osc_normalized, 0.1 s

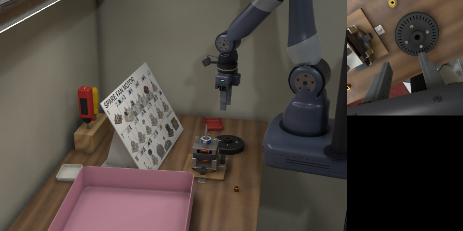R 337 -35 182, 0 0 -100, -4 -100 0, 42. Base. Camera -75 1651 912, 31 -86 -41, -94 -34 0

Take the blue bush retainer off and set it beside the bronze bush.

[0.015, 0.086, 0.010, -0.002, 0.001, -0.101, 0.24, 0.000, 0.000, 0.000]
